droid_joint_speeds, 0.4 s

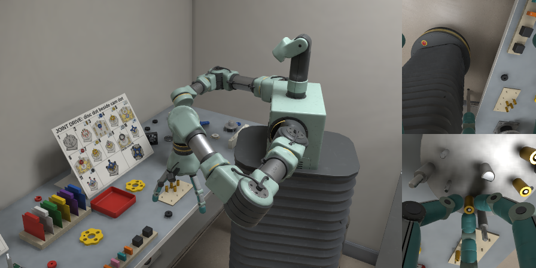R joints 82 39 -87 112 -132 110 64, 457 -169 87, 0 0 -100, -89 46 0, 14, tips 0 -16 146, 13 8 146, -13 7 146. L joints 110 78 -82 124 -126 141 15, 330 390 268, 1 0 -100, 94 34 0, 142, tips 0 82 147, 71 -41 147, -71 -41 147. Torso joints 340. Base. Camera 118 1382 1004, 15 -87 -47, -99 -17 1

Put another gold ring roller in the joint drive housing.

[0.01, 0.01, 0.02, 0.00, 0.03, 0.00, -0.01, 0.88, 0.000, 0.000, 0.001, 0.000, 0.000, 0.000, -0.001, 0.002, 0.000, 0.00, 0.00, 0.00, 0.00, 0.00, 0.00, 0.00, 0.00, 0.000, 0.000, 0.000, 0.000, 0.000, 0.000, 0.000, 0.000, 0.000, 0.000, 0.000, 0.000, 0.000]
